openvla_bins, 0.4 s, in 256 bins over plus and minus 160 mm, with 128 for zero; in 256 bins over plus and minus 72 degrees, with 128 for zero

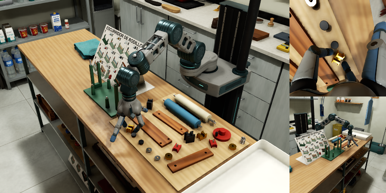R -66 137 1288, 0 83 56, -82 -32 47, 43, tips 0 -31 157, 124 0 138, 0 31 158, -124 0 138. Base. Camera 875, 0 -83 -56

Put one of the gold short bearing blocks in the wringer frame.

128 128 128 128 128 128 31 128 135 127 128 128 128 128 119 127 128 128 128 128 128 128
